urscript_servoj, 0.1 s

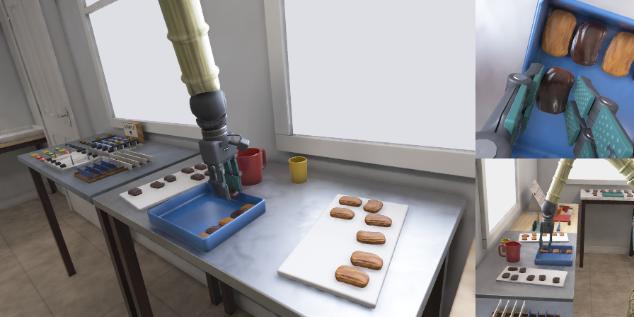R joints 135 7 12 116 -42 -20 -48, 678 -165 67, 10 1 -100, -100 -1 -10, 36. Torso joints 712. Base. Camera 193 -710 391, 67 68 -32, 68 -73 -12
servoj([2.3634, 0.1217, 0.2025, 2.0220, -0.7291, -0.3440, -0.8395])
rq_move(174)
set_torso([0.712])
set_base([0.000, 0.000, 0.0000])

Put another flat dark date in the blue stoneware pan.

servoj([2.3401, 0.1073, 0.1944, 2.0145, -0.7318, -0.3226, -0.8325])
rq_move(177)
